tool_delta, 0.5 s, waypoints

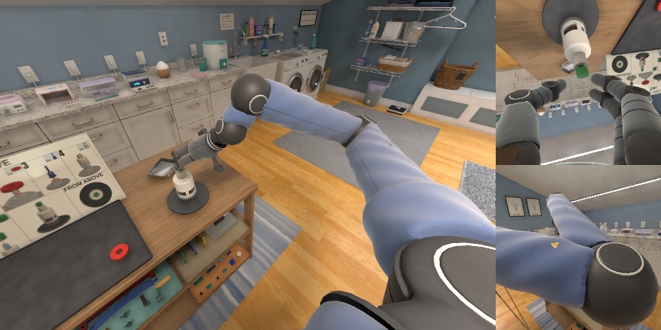R -205 410 521, -62 67 41, -69 -23 -68, 42, tips 0 -33 176, 15 31 178, -15 31 178. Camera 1431, 0 65 76, 100 0 0

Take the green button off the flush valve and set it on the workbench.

R499506501500500501501t500500500i500500500m500500500
